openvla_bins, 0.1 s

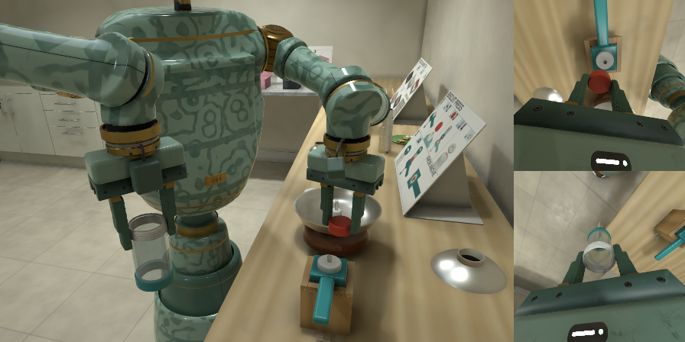R -147 83 502, 3 92 39, 83 -24 50, 50. L 142 84 623, 3 91 41, -82 -21 53, 39. Base. Camera 1318, -4 -92 -39

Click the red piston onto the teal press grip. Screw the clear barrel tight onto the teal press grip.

128 128 128 128 128 128 92 122 135 122 128 128 128 67 128 128 128
